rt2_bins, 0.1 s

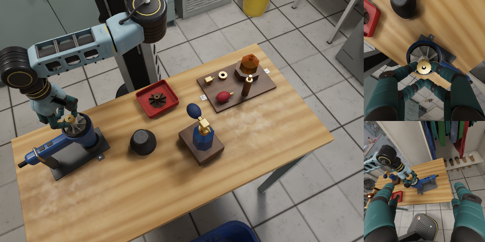R 415 -281 411, 58 56 -60, 44 -83 -34, 112, tips 19 -66 131, 19 66 131, -19 66 131, -19 -66 131. L 509 -34 192, 0 0 -100, 94 -35 0, 18, tips 18 16 130, 19 -18 130, -19 -6 127, -19 6 126. Base. Camera 833 353 824, -46 -6 -89, -7 100 -4

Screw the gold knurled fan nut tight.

0 128 128 128 128 128 128 0 128 128 128 128 128 128 128 128 128 128 128 128 126 130 128 128 128 85 247 128 128 128 128 128 128 128 128 128 128 128 128 128 128 128
